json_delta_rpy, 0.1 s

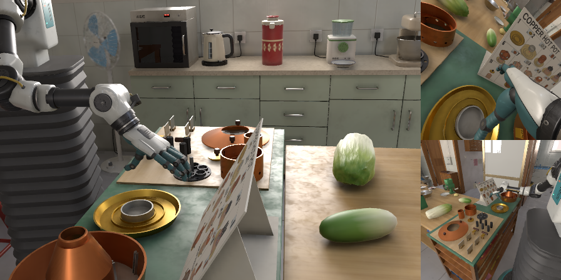R 458 -591 115, 0 0 -100, 94 -35 0, 96, tips 15 -36 106, 21 130 107, 4 130 108, -13 131 105, -31 124 85. Base. Camera 563 -1540 567, 3 93 -36, 100 -5 -4

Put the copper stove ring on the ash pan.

{"arm": {"position": {"x": 1.2, "y": 0.8, "z": -0.1}}, "base": {"forward": 5.9, "left": 7.2, "turn_left": 2.7}}
